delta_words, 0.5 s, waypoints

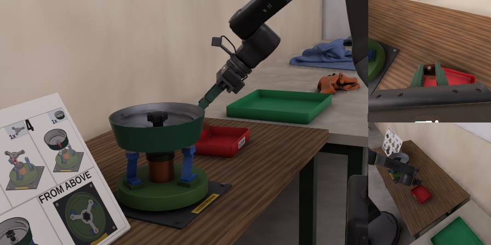R 35 324 1321, -71 71 4, 6 1 100, 22. Base. Camera 465, -2 27 96, 100 6 0

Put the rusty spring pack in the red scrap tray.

R right 49 down 18 away 43 cw 7 close 22 B500500500
